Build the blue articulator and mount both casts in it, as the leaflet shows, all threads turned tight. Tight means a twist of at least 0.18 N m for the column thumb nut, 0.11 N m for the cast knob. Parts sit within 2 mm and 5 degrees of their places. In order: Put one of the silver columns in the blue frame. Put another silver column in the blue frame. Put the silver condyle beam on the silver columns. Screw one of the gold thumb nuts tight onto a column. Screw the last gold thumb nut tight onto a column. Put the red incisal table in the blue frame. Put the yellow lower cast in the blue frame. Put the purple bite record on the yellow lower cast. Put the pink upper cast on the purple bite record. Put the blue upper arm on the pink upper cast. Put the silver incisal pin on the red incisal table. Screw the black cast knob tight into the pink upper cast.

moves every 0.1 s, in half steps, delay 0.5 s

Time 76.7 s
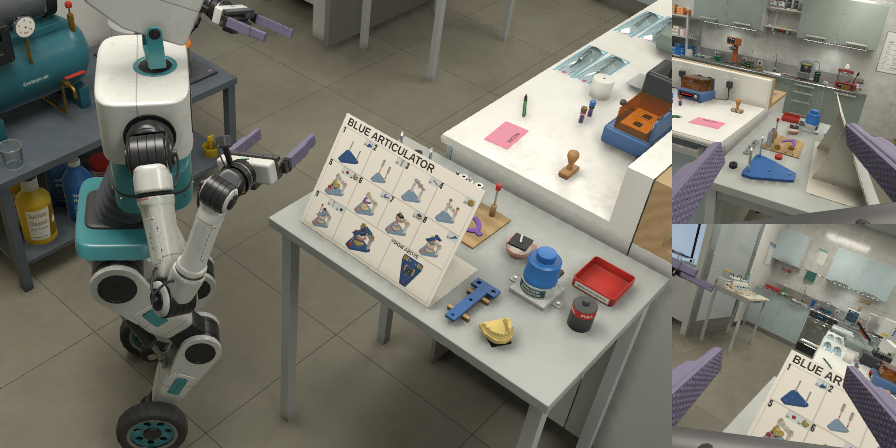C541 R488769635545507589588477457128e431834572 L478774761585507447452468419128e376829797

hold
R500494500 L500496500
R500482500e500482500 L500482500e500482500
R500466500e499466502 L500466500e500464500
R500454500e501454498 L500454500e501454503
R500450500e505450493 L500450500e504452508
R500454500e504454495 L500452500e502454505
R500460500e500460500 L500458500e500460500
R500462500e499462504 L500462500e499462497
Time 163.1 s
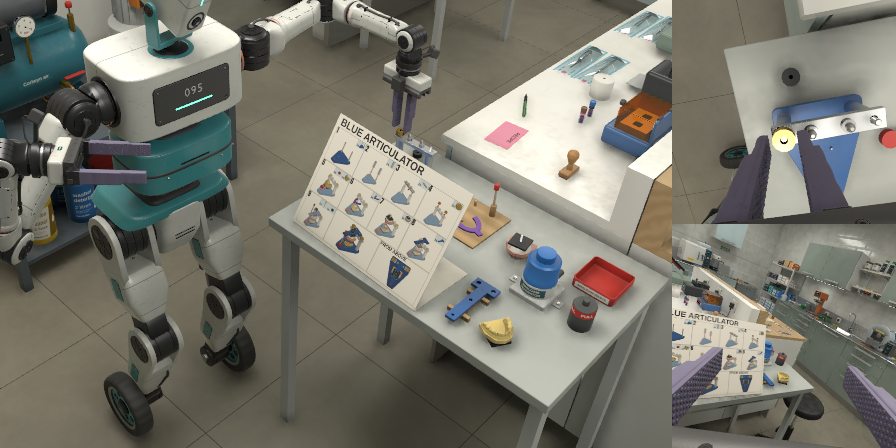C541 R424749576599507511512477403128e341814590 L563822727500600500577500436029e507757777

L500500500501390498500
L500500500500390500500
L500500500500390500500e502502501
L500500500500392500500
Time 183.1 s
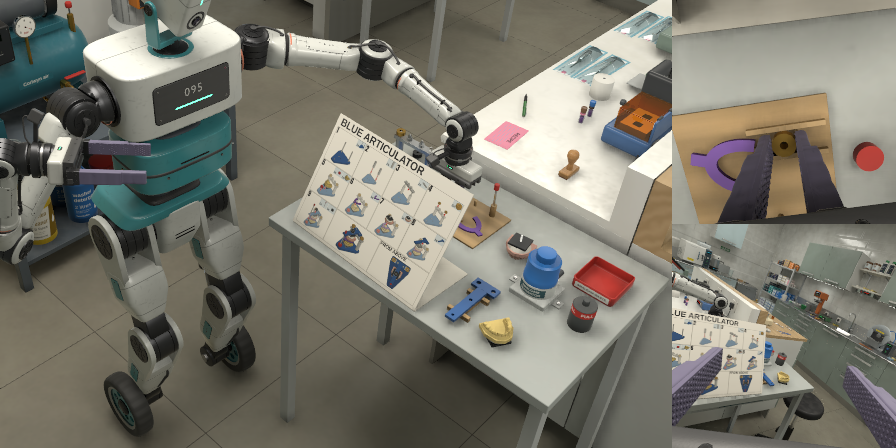C541 R424749576599507511512477403128e341814590 L592846666501600500429500571025e540767720

L481450578499442502500
L480454580499440502500
L479456582499436502500
L479460584500436500500
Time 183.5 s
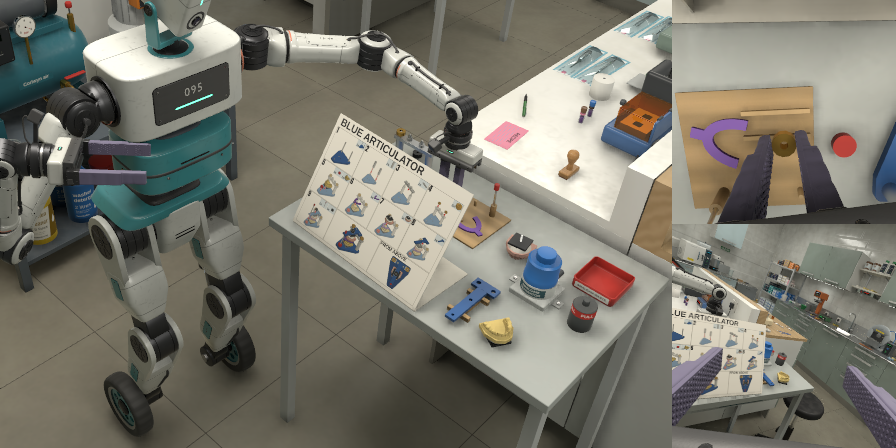C541 R424749576599507511512477403128e341814590 L590836672501600500420501560025e539763727

L481472578502442501500
L485484567501450503500
L490504547499464502500
L494518530500478500500
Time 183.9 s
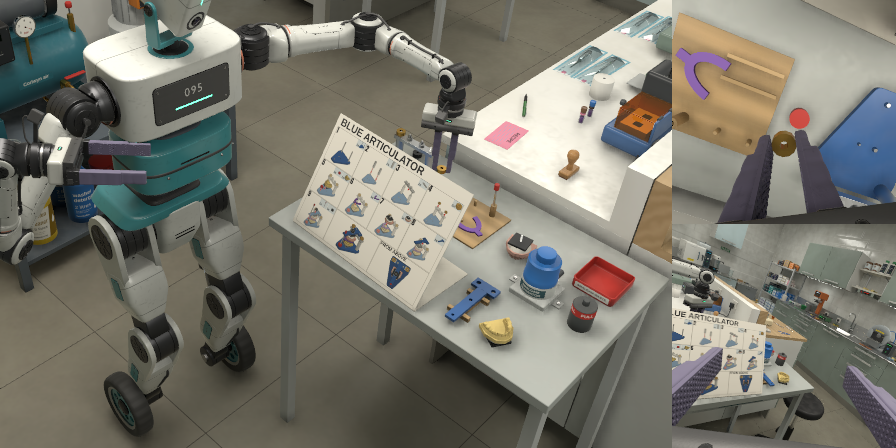C541 R424749576599507511512477403128e341814590 L587825687501600500403501526025e534758744

L497514514502490501500
hold
hold
hold
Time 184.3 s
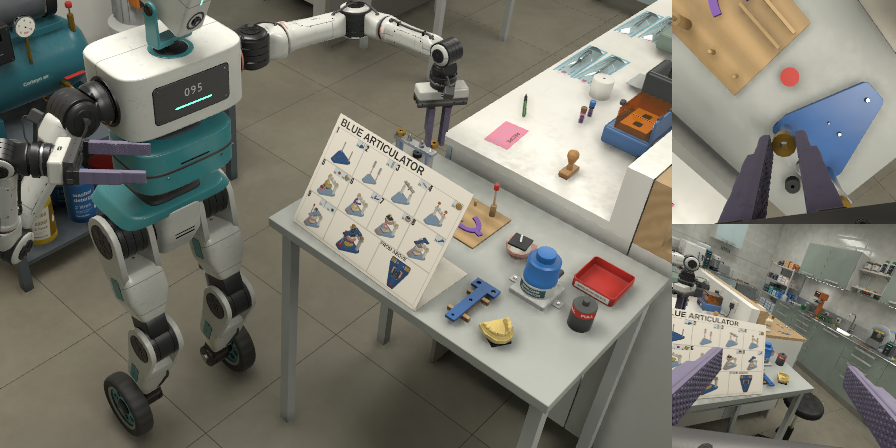C541 R424749576599507511512477403128e341814590 L582818706500600500403500476025e527757757

L501508498
L503514499
L502514501
L500512500
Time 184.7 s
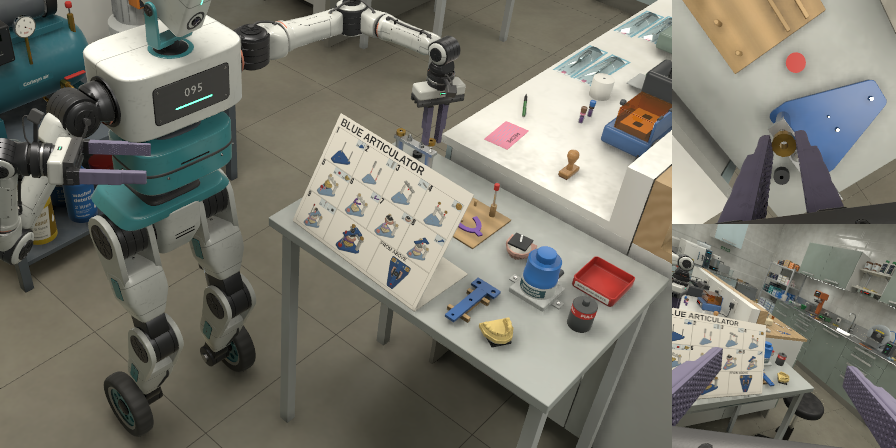C541 R424749576599507511512477403128e341814590 L582820710500600500406500466025e526758759

L500512500
L500510500
hold
hold
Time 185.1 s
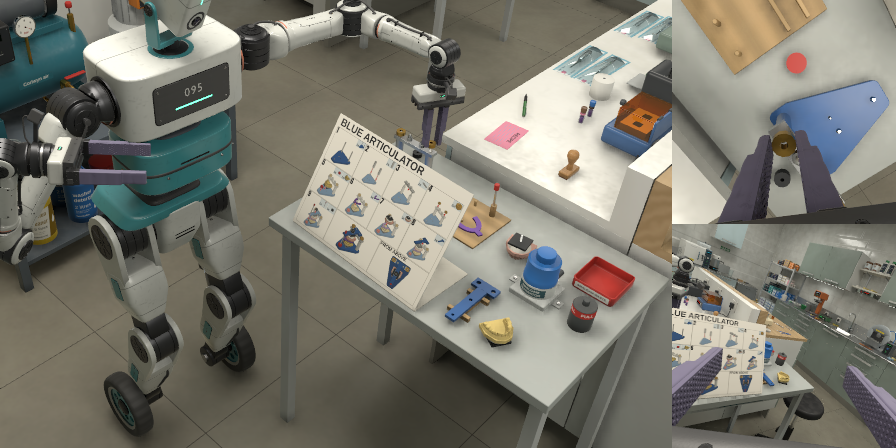C541 R424749576599507511512477403128e341814590 L582822710500600500406500466025e526758759

L500504500500542500500
L500504500500586500500
L500504500500602500500
L500504500502604501500
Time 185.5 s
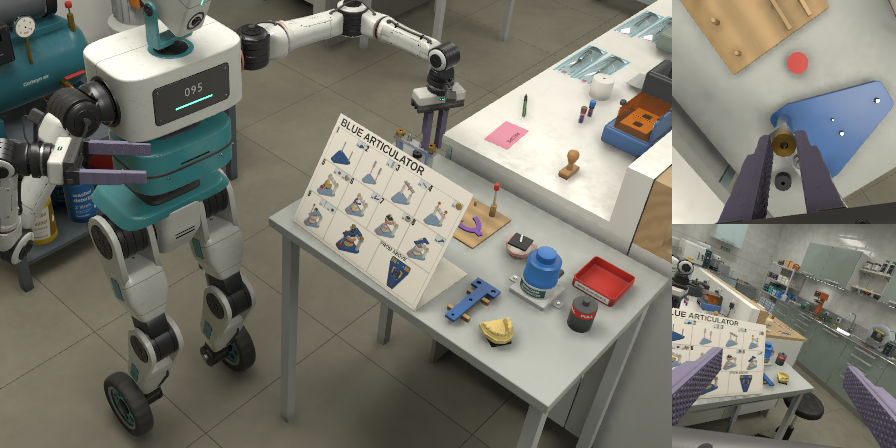C541 R424749576599507511512477403128e341814590 L582824710500600500406500467025e526758759

L500504500502604501500
L500504500500606500500
L500504500500604500500
L500504500502604501500
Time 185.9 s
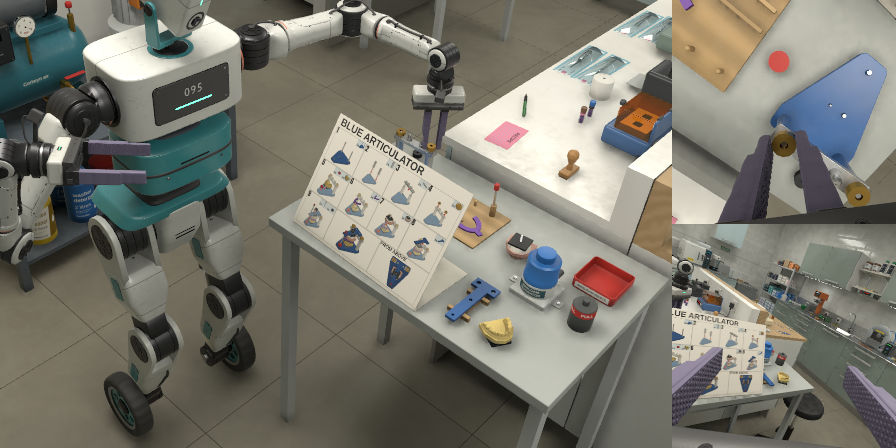C541 R424749576599507511512477403128e341814590 L582824710500600500400500506025e526758759

L500504500502604501500
L500504500502604501500
L500504500502606501500
L500504500502606501500
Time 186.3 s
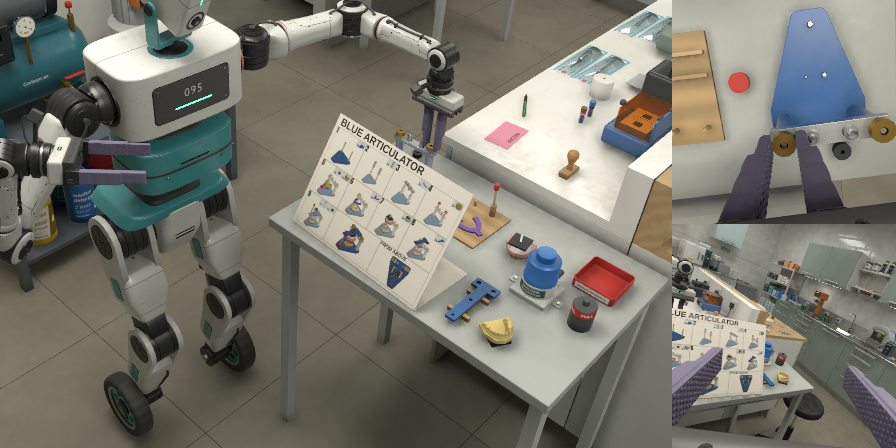C541 R424749576599507511512477403128e341814590 L582824710500600500434500575025e526758759

L500504500502604501500
L500504500502604501500
L501504498502604501500
L501504498502604501500
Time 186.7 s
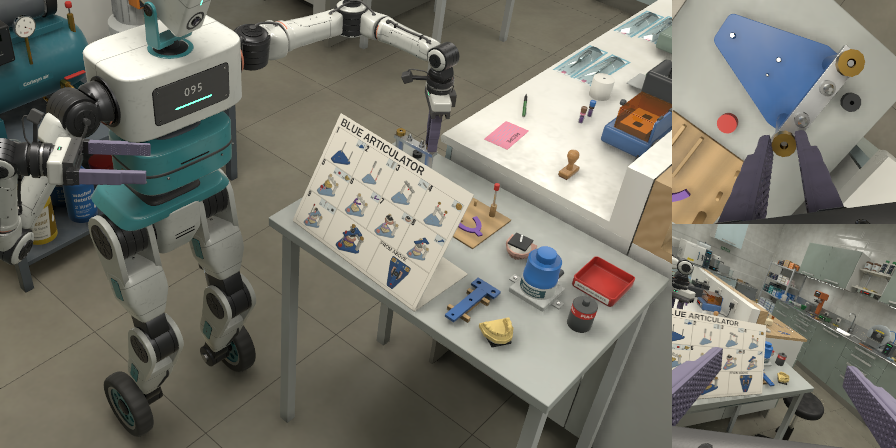C541 R424749576599507511512477403128e341814590 L582824710501600500505500600025e525758759

L501504498500604500500
L501504498500604500500
L499504497500604500500
L499504497500606500500
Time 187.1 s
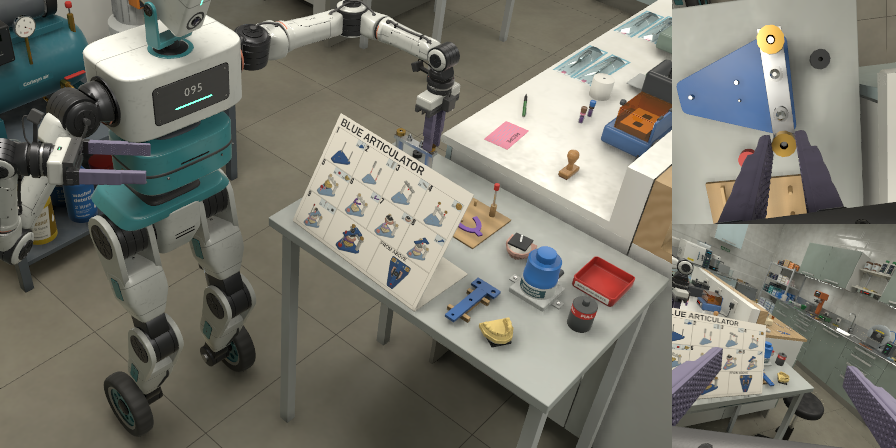C541 R424749576599507511512477403128e341814590 L582824710500600500574500568025e525758759

L499504497500606500500
L499504497500606500500
L499504497500604500500e500494500
L498504499500604500500
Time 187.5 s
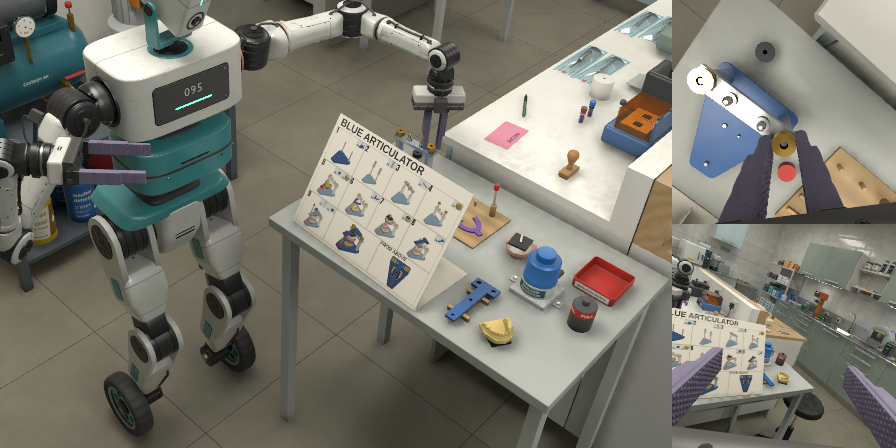C541 R424749576599507511512477403128e341814590 L582824710500600500600500497025e526759759

L498504499500604500500
L498504499502604501500
L498504499501606503500
L498504499501598503500
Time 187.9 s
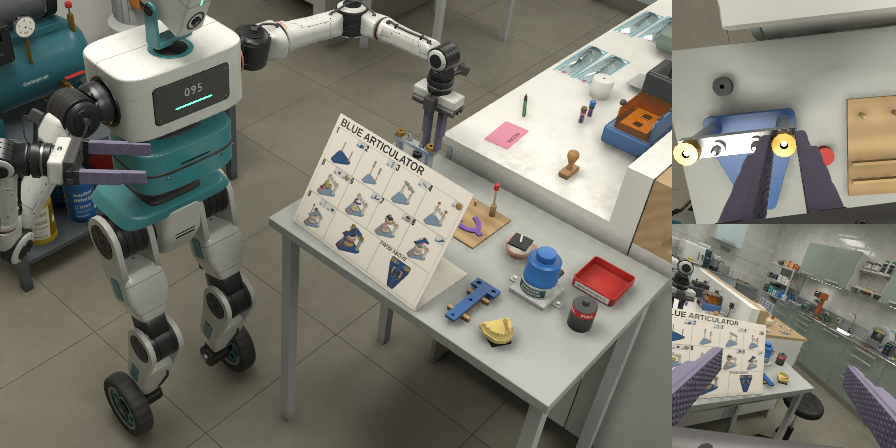C541 R424749576599507511512477403128e341814590 L582824710500600500569500427025e526759759

L498504499502560501500
L498504499500522500500
hold
hold
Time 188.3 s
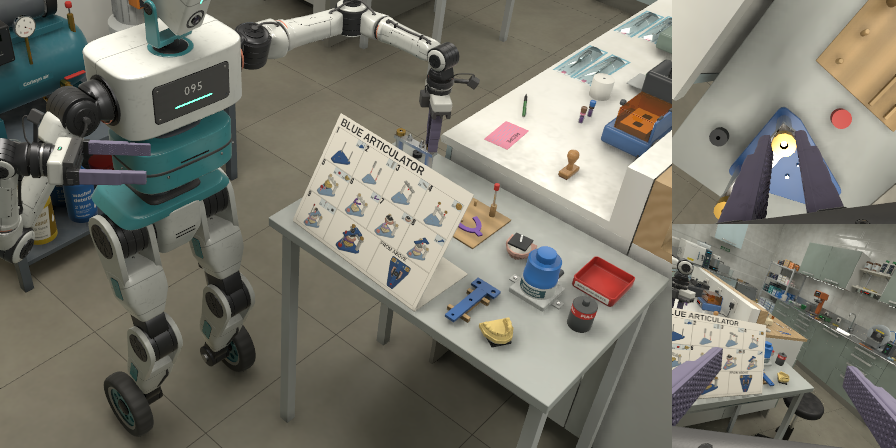C541 R424749576599507511512477403128e341814591 L582824710501600500498500400025e525758760

L498504499500502500510
L498504499500500500504
hold
L498504499501500503500
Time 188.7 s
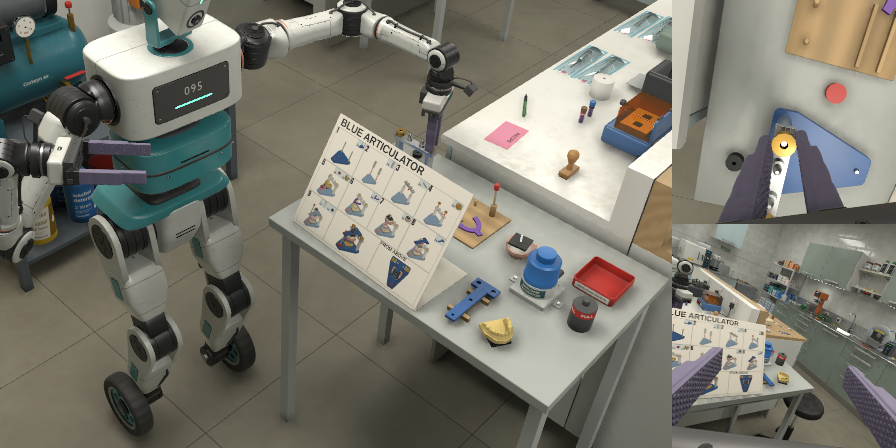C541 R424749576599507511512477403128e341814591 L582824710501600500462500407025e525758759

hold
L500500500500500500500
L500496500
L500486500
L502478501500492500500
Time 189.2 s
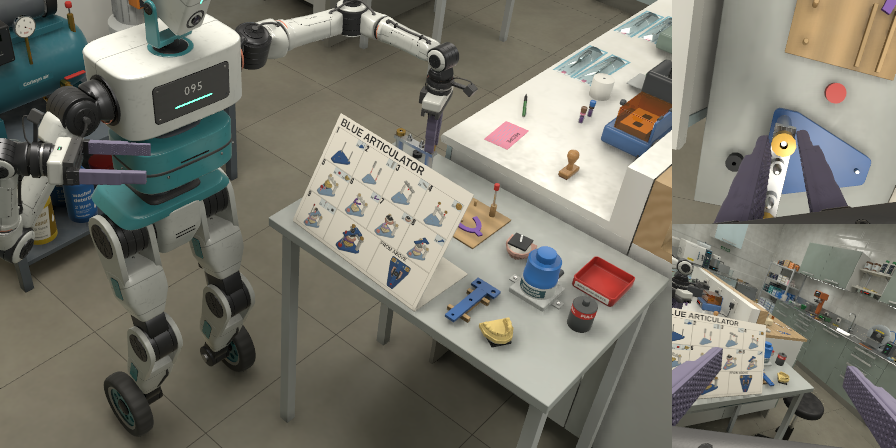C541 R424749576599507511512477403128e341814591 L582825710501600500462500407035e525758760

L502484501500454500500
L500494500500414500500
L498500499500394500500
L500500500500390500500
